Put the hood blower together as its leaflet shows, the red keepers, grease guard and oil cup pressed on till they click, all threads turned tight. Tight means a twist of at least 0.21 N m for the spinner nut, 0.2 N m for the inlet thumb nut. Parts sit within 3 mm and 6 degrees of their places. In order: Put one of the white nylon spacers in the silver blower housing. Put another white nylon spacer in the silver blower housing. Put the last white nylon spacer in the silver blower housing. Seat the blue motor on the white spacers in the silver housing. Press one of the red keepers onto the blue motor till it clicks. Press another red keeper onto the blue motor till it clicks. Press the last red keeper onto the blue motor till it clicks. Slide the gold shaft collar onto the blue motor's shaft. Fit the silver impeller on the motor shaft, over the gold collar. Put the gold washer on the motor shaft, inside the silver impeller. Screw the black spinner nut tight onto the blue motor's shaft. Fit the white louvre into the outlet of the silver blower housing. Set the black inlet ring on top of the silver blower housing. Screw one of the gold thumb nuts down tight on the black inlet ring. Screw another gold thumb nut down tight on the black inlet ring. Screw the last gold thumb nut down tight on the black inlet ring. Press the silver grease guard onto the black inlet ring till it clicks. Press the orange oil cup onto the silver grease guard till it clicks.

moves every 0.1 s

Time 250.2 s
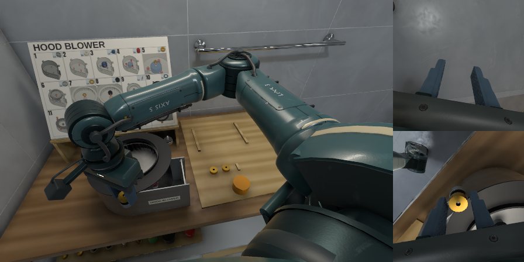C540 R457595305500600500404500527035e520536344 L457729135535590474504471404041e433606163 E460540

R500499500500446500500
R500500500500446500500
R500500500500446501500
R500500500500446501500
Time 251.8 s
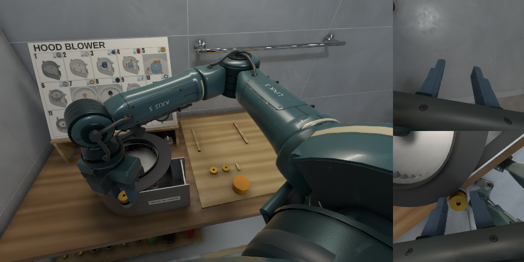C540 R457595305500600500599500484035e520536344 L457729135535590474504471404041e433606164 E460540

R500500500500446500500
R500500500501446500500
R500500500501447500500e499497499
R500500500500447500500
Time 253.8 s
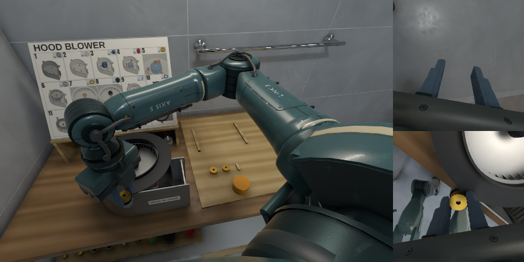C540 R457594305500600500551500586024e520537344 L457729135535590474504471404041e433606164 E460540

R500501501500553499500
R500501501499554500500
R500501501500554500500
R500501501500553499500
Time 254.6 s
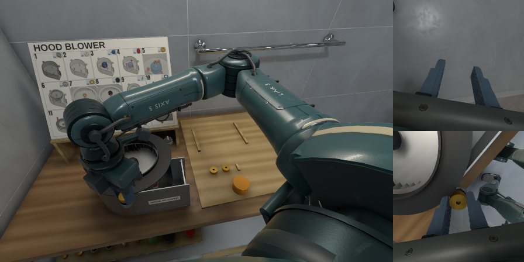C540 R457594305500600500584500446024e520536344 L457729135535590474504471404041e433606164 E460540

R500501501500554499500
R500501501499553499500
R500501501499553500500
R500501501499553500500
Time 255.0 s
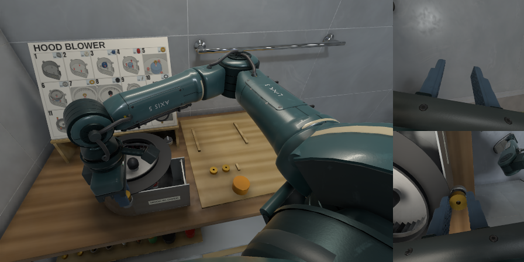C540 R457595305500600500519500402024e520536344 L457729135535590474504471404041e433606164 E460540

R500501501499553499500e500497500
R500501501499553499500
R500501500500553500500
R500501500500554500500
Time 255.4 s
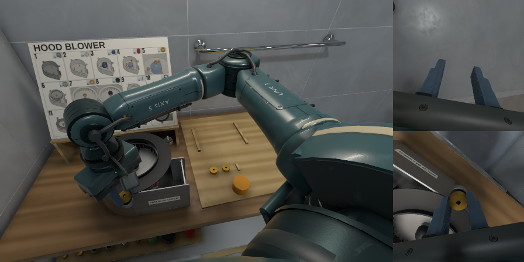C540 R457595305500600500443500418024e520535344 L457729135535590474504471404041e433606164 E460540

R500501500499553500500
R500501500499553500500
R500501500499553500500
R500501500500553500500e500497500
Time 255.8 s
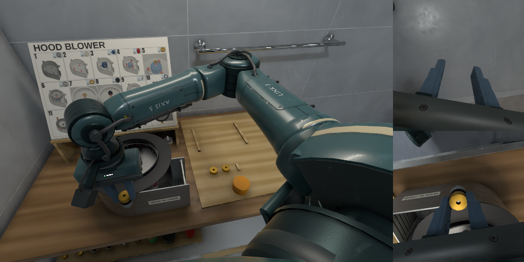C540 R457595305500600500404500474024e520536344 L457729135535590474504471404041e433606164 E460540

R500501500500553500500
R500501500499553500500
R500501500499550499500
R500501500499531499500
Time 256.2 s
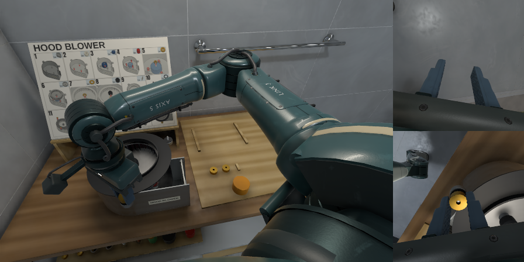C540 R457595305500600500418500558024e520535344 L457729135535590474504471404041e433606164 E460540

R500501500500511500500
hold
hold
R500501500500494500510
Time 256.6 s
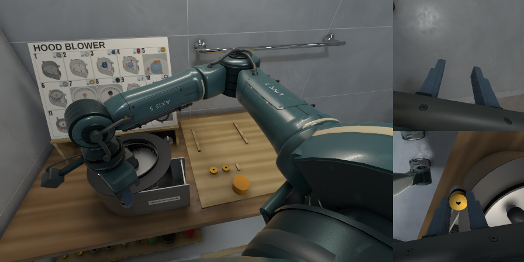C540 R457595305500600500425500566024e520535344 L457729135535590474504471404041e433606164 E460540

R500501500500486500500
R500501500500469500500
R500500500500454500500
R500499500500447500500e500497500
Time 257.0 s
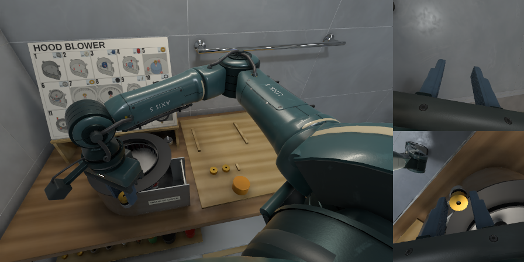C540 R457595305500600500404500527034e520536344 L457729135535590474504471404041e433606164 E460540

R499499500500446500500
R499500500500446501500
R500501500500446501500
R500500500501446501500
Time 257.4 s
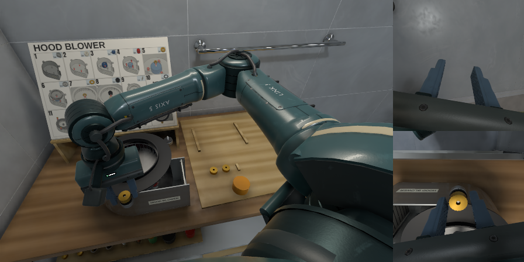C540 R457595305500600499414500449034e520536344 L457729135535590474504471404041e433606164 E460540

R500500500501446500500
R500500500500446500500
R500500500500446500500e500497500
R500500500500446501500
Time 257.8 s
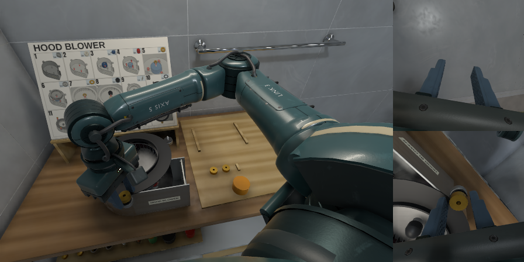C540 R457595305500600500468500405034e520536344 L457729135535590474504471404041e433606164 E460540

R500499500500446501500
R500500500500446500500
R500500500501446500500
R500500500500446501500
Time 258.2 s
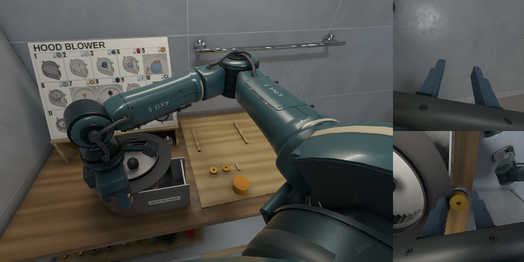C540 R457595305500600500556500417034e520536344 L457729135535590474504471404041e433606164 E460540

R500500500500446500500
R500500500500446500500e500497500
R500500500500446500500
R500500500500446501500
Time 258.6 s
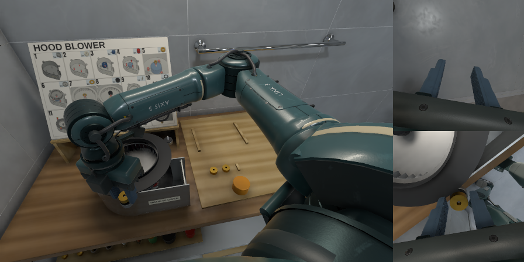C540 R457595305500600500599500485034e520536344 L457729135535590474504471404041e433606164 E460540

R500500500500447501500
R500500500501446500500
R500500500501446500500
R500500500500446500500
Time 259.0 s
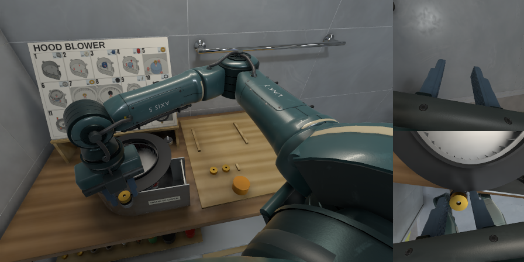C540 R457595305500600501579500561034e520537344 L457729135535590474504471404041e433606164 E460540

R500500500500446500500e501498500
R500500500500446500500
R500500500500446500500
R500500500500446501500
